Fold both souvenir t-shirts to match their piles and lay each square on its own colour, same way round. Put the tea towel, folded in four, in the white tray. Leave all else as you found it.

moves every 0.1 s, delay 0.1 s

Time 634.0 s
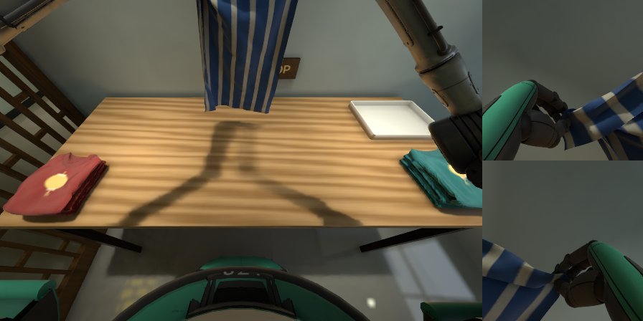C553 R534504396499558581499419558000t517547622i526557626m505554625r487549622l473550610e590540294 L463507396511559580492581442000t517453621i522440625m504440625r488445622l472443609e397526287 E500548

hold
hold
hold
hold
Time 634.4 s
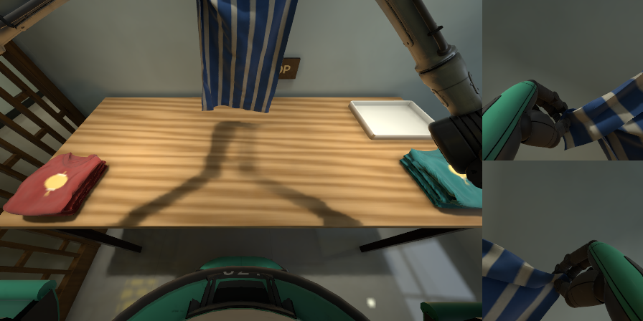C553 R534504396499558581499419558000t517547622i526557626m505554625r487549622l473550610e590540294 L463507396511559580492581442000t517453621i522440625m504440625r488445622l472443609e397526287 E500548

hold
hold
hold
hold
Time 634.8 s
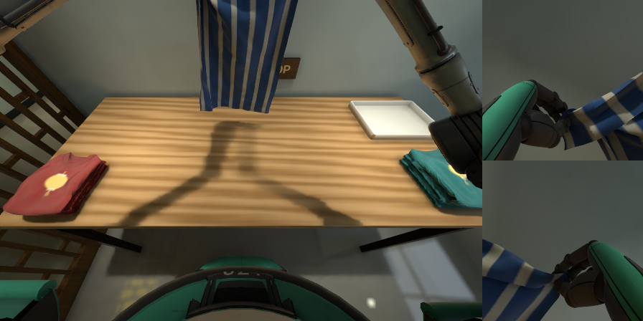C553 R534504396499558581499419558000t517547622i526557626m505554625r487549622l473550610e590540294 L463507396511559580492581442000t517453621i522440625m504440625r488445622l472443609e397526287 E500548

hold
hold
hold
hold
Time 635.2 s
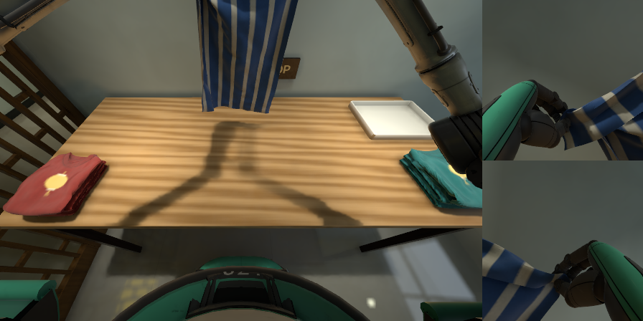C553 R534504396499558581499419558000t517547622i526557626m505554625r487549622l473550610e590540294 L463507396511559580492581442000t517453621i522440625m504440625r488445622l472443609e397526287 E500548

hold
hold
hold
hold
